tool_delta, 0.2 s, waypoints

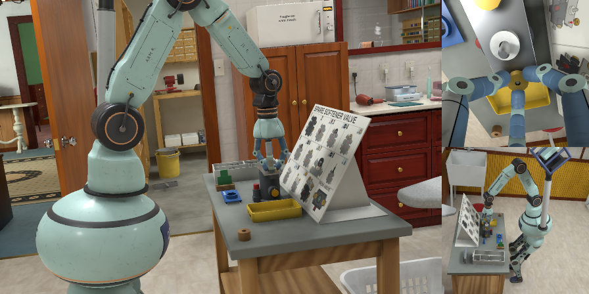R 120 332 1315, -1 100 0, 78 0 -63, 19, tips 0 -15 146, 20 7 146, -12 11 146. Base. Camera 449, -2 19 98, 100 9 0

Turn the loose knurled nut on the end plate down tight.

R501500499500500514485t500524486i467489480m527478477 B500500500
